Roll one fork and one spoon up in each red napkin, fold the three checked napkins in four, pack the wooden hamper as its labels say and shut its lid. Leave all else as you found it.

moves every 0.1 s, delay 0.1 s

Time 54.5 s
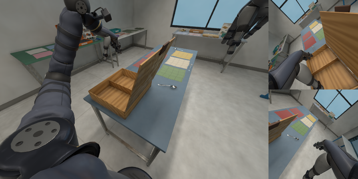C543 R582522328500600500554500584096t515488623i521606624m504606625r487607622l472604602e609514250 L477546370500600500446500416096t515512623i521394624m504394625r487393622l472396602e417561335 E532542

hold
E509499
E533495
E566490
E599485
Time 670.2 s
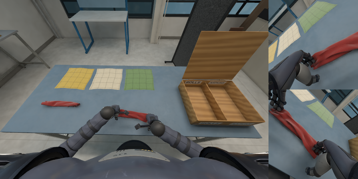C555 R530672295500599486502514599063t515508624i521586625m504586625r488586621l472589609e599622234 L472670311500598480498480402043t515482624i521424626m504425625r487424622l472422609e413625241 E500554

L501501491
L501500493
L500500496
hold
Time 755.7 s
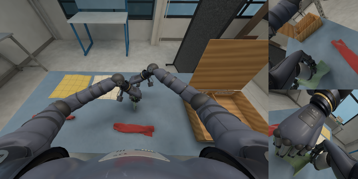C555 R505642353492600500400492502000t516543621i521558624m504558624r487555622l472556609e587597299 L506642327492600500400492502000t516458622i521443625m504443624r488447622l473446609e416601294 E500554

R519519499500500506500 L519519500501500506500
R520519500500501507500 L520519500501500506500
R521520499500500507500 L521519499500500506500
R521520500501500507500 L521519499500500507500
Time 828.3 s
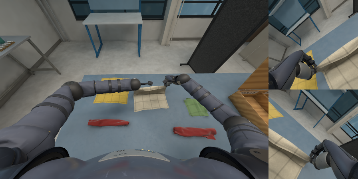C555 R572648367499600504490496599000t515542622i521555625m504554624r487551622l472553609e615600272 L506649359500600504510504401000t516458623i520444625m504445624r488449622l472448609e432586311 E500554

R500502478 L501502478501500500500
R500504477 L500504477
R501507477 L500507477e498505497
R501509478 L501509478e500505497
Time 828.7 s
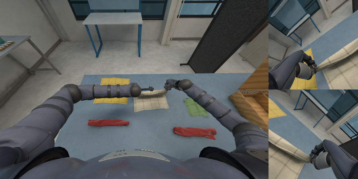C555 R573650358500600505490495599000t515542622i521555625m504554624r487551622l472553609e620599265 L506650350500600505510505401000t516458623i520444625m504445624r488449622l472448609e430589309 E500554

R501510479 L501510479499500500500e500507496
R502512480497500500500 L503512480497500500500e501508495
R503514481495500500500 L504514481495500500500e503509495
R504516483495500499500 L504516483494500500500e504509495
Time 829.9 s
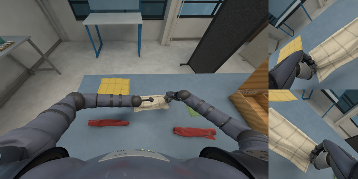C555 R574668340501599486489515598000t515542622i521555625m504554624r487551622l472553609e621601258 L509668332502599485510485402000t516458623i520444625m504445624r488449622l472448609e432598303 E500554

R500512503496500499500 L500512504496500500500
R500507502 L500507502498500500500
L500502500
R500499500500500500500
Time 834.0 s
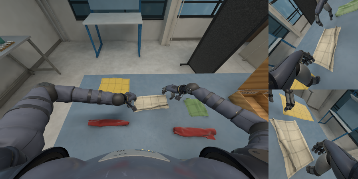C555 R572657347500600500436500577053t515513624i521581625m504581625r487581621l472583609e627590263 L500657330500600500439500421053t515487624i521419625m504419625r487419622l472417609e409580305 E500554

R485503505500486500500 L503500497500513500500
R485503505500486500500 L504500497500513500500
R484503504500486500500 L504499497500514500500
R483504504500486501500 L504499497499514500500
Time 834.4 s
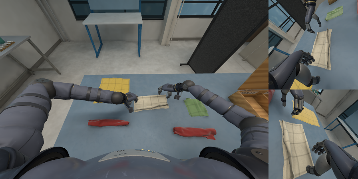C555 R565658350500600500421500562053t515513624i521581625m504581625r487581621l472583609e623592269 L501657329500600500425500434053t515487624i521419625m504419625r487419622l472417609e409576306 E500554

R483504504500485500500 L505500497499514499500
R483504504500485500500 L506500497500514500500e509483510
R483504504500485500500 L507500497500514500500e514481512
R483505504500486500500 L508500497500514500500
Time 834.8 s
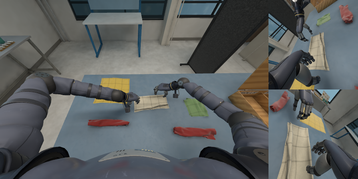C555 R558660351500600500410500543053t515513624i521581625m504581625r487581621l472583609e617595275 L503656328500600500413500451053t515487624i521419625m504419625r487419622l472417609e412569310 E500554

R483506504500486500500 L509501497500513500500
R483507503500487500500 L511501496500513500500
R483507503500487500500 L511501497500512500500
R484507503500488500500 L512501497500512500500
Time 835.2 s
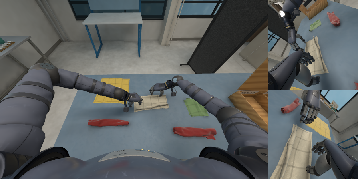C555 R552662353500600500403500526053t515513624i521581625m504581625r487581621l472583609e610598282 L506657327500600500406500467053t515487624i521419625m504419625r487419622l472417609e419562315 E500554

R485508502500489500500 L512501497499511500500
R486508502500489500500 L511501497499510500500
R487507502500490500500 L510501498500509500500
R488506501500492500500 L509501498500508500500
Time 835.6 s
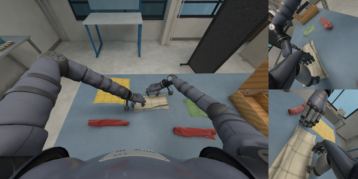C555 R544666354500600500400500506053t515513624i521581625m504581625r487581621l472583609e602600287 L512657325500600500401500486053t515487624i521419625m504419625r487419622l472417609e432553319 E500554

R490505501500493500500 L508500498500507500500
R494503501
hold
hold
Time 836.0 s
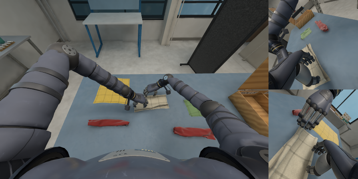C555 R540668355499600500400499496053t515513624i521581625m504581625r487581621l472583609e596600291 L515658325500600500400500496053t515487624i521419625m504419625r487419622l472417609e442547320 E500554

hold
hold
hold
R501500499
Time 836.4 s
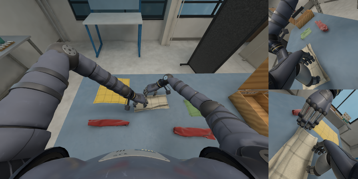C555 R540668355500600500400500496053t515513624i521581625m504581625r487581621l472583609e596600291 L515658325500600500400500495053t515487624i521419625m504419625r487419622l472417609e442547320 E500554

hold
R500500500
hold
hold
R500504500
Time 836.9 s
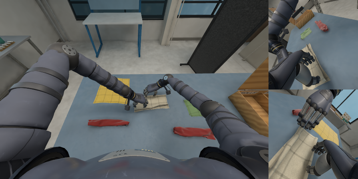C555 R540668355500600500400500496053t515513624i521581625m504581625r487581621l472583609e596600291 L515658325500600500400500495053t515487624i521419625m504419625r487419622l472417609e442547320 E500554

R500508500
R500511499
R500512500
R500512500
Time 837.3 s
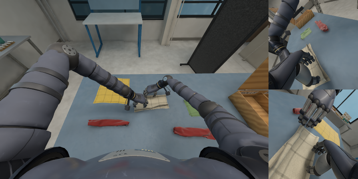C555 R540672355500600500400500496053t515513624i521581625m504581625r487581621l472583609e595601291 L515658325500600500400500495053t515487624i521419625m504419625r487419622l472417609e442547320 E500554

R500510500
hold
hold
R501503499500499500500
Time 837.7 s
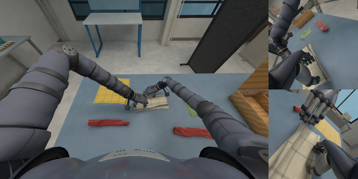C555 R540675355500600500400500496053t515513624i521581625m504581625r487581621l472583609e593602291 L515658325500600500400500495053t515487624i521419625m504419625r487419622l472417609e442547320 E500554

hold
hold
Rt500501500r500497500l500497500
Rt500508500i500496500m500498500r500494500l500494500
R500502500t501515498i499492499m500496499
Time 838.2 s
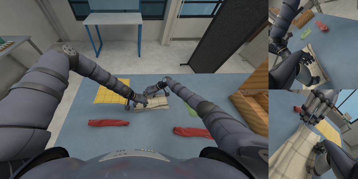C555 R540675355500600500400500495053t515513624i521581625m504581625r487579621l472581609e593602291 L515658325500600500400500495053t515487624i521419625m504419625r487419622l472417609e442547320 E500554

Rt501521497i499490499m500494499e501498502
Rt501515497i500492499m500494499r500496500l500496500
Rt500505500m500496500r500495500l500495500
Rt500498501m500497500r500494500l500494500
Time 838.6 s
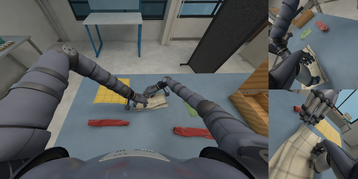C555 R540675355500600500400500495025t516532622i521571624m504574624r487573621l472575609e593602291 L515657325500600500400500495053t515487624i521419625m504419625r487419622l472417609e442547320 E500554

R501501499t500496502m500498501r500495500l500495500
Rt500496501i500500501l500498500
Rt500493501i500503501m500501501r500502500l500503500
Rt499490501i500505500m500503500r500507500l500507500
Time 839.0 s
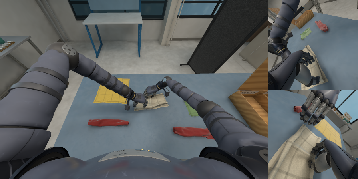C555 R540674355499600500400499495027t516529623i521570625m504571625r487568621l472570609e594602292 L515657325500600500400500495053t515487624i521419625m504419625r487419622l472417609e442547320 E500554

Rt499490501i500506500m500504500r500508500l500507500
Rt499491501i500505501
Rt500492501i500502501m500503501
Rt500498500i500498500m500498500r500498500l501498500
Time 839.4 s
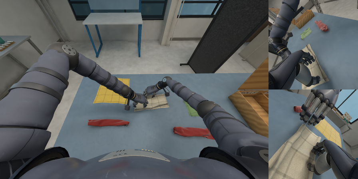C555 R540674355500600500400500495040t515520624i521576625m504575625r487576621l472578610e594602292 L515657325500600500400500495053t515487624i521419625m504419625r487419622l472417609e442547320 E500554

Rt501508500m500499500r500494500l501495500
Rt501516498i500494499m500497499
Rt502521496i500492499m500496499
Rt501516496i500492499m500495499r500497500l500497500
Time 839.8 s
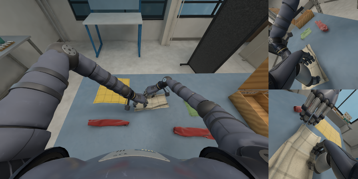C555 R540674355500600500400500495028t515529623i521571625m504573625r487571621l473573610e594601292 L515657325500600500400500495053t515487624i521419625m504419625r487419622l472417609e442547320 E500554

Rt501510498i500493499m500495500r500496500l500496500
Rt500505499i500494499m500495500r500496500l500495500
Rt500504499i500495499m500496500r500496500l500496500
Rt500503499i500496499m500496500r500496500l500496500
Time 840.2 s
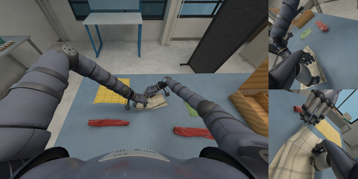C555 R540675355499600500400499495008t516542620i521563624m504567624r487566621l473568610e594602291 L515657325500600500400500495053t515487624i521419625m504419625r487419622l472417609e442547320 E500554

R500501500t500504499i500496500m500497500l500497500
Ri500497500m500497500r500498500l500497500
Rt500504499i500496500m500497500r500498500l500497500
Rt500505499i500496499m500497500r500497500
Ri500496499l500498500
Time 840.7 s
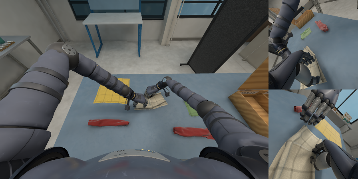C555 R540675355499600500400499495002t517544620i521560624m504563624r487562621l473563610e594602291 L515657325500600500400500495053t515487624i521419625m504419625r487419622l472417609e442547320 E500554

Rt500506498i499495498m500497499r500497500l500498500
Rt500507497m500496499l500498500
hold
Rt500507498
Ri500495499
Ri500494499r500499500l500499500
Rt500507497m500497499
Rt500508497i500493498r500498500l500498500
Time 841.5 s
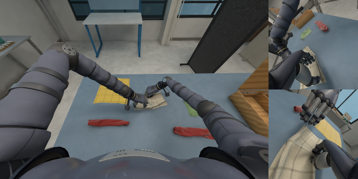C555 R540675355499600500400499495000t516545621i520559624m504560624r487558621l472560610e594602291 L515657325500600500400500495053t515487624i521419625m504419625r487419622l472417609e442547320 E500554

hold
Rm500497499
hold
R500501500
R500498500
R500495500
R500492500
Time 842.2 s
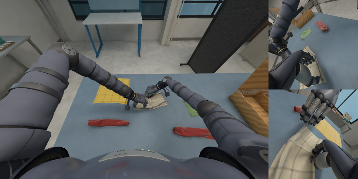C555 R540674355500600500400500495000t516545621i521559624m504560624r487556621l472558610e594602291 L515657325500600500400500495053t515487624i521419625m504419625r487419622l472417609e442547320 E500554

R500490500
R500489500
R500488500
R500488500
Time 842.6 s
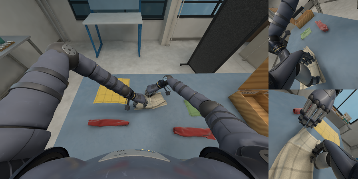C555 R540670355500600500400500495000t516545621i521559624m504560624r487556621l472558610e596600291 L515657325500600500400500495053t515487624i521419625m504419625r487419622l472417609e442547320 E500554

R500489500
R500491500
R500493500
R500496500
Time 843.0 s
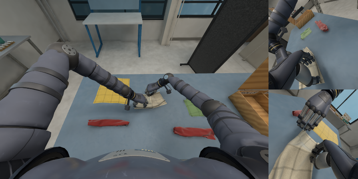C555 R540666355500600500400500495000t516545621i521559624m504560624r487556621l472558610e598599291 L515657325500600500400500495053t515487624i521419625m504419625r487419622l472417609e442547320 E500554

hold
hold
R500497502
R500495505
R499495507
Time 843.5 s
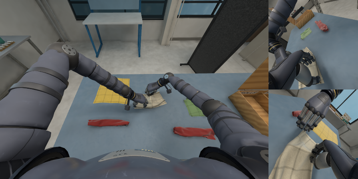C555 R540665355500600500400500495000t516545621i521559624m504560624r487556621l472558610e598599291 L515657325500600500400500495053t515487624i521419625m504419625r487419622l472417609e442547320 E500554

R499497508 L500500500
R500499509
R499501510
R499504509
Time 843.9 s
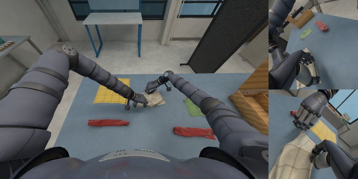C555 R540663359500600500400500495000t516545621i521559624m504560624r487556621l472558610e596598294 L515657325500600500400500495053t515487624i521419625m504419625r487419622l472417609e442547320 E500554

R500507509
R500508507
R500507506
R500504503
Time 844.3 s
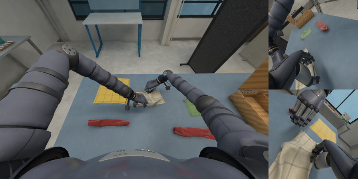C555 R540666362499600500400499495000t516545621i521559624m504560624r487556621l472558610e591598296 L515657325500600500400500495053t515487624i521419625m504419625r487419622l472417609e442547320 E500554

R500501501
hold
hold
R500503499
R500506498500500501500
